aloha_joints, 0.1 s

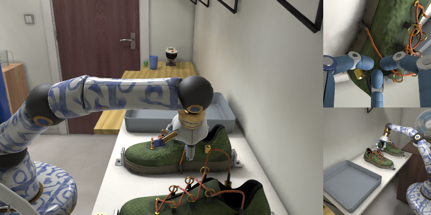R joints 32 48 49 51 4 94 -96, 603 38 1190, -7 61 -79, -19 77 61, 12, tips 0 -14 133, 12 7 133, -12 7 132. Torso joints 572. Base. Camera 642 -643 1567, -15 92 -37, 99 17 1
[0.556, 0.830, 0.851, 0.887, 0.073, 1.642, -1.677, 0.08, 0.000, -0.014, 0.133, 0.012, 0.007, 0.133, -0.012, 0.007, 0.132, 0.572, 0.000, 0.000, 0.000]

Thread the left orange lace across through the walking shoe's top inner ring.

[0.566, 0.857, 0.836, 0.888, 0.126, 1.644, -1.568, 0.08, 0.000, -0.014, 0.133, 0.011, 0.007, 0.132, -0.012, 0.007, 0.132, 0.572, 0.000, 0.000, 0.000]
